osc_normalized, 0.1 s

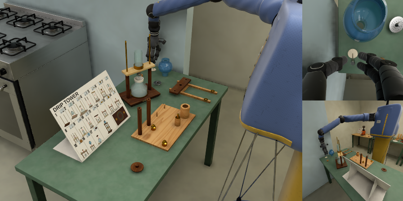R 924 -611 89, -1 0 -100, 5 100 0, 26, tips 0 -25 177, 15 23 178, -15 23 178. Base. Camera 11 1191 1136, 38 -73 -57, -89 -46 0

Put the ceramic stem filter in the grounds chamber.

[0.000, 0.000, 0.000, 0.000, 0.000, 0.000, 0.73, 0.000, 0.038, 0.000, 0.000, 0.000, 0.000, 0.000, -0.030, 0.000, 0.000, 0.000, 0.000]
